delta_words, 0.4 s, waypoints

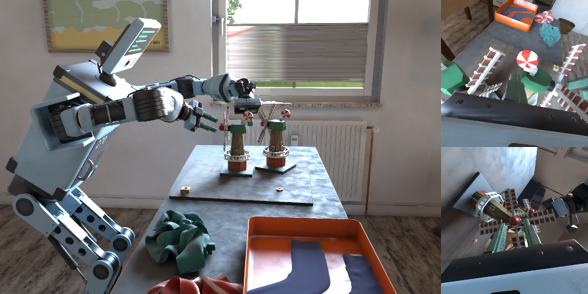R -29 360 1716, 83 45 33, 9 -70 71, 36. L 118 358 1743, 7 55 -83, -100 0 -8, 0. Base. Camera 573, 0 26 97, 100 1 0

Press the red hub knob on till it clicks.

R left 52 up 38 tipaway 0 open 44 L left 9 up 30 away 69 open 40 B500500500
